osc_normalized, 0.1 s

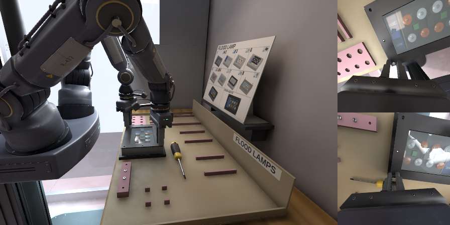R 433 -89 66, 0 0 -100, -23 97 0, 9. L 300 115 65, 0 1 -100, -45 -89 0, 18. Base. Camera 369 -672 365, 15 94 -30, 99 -15 2

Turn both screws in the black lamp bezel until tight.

[0.000, 0.000, 0.000, -0.001, 0.003, 0.017, 1.00, -0.002, -0.001, -0.001, -0.002, 0.003, 0.017, 1.00, 0.000, 0.000, 0.000]
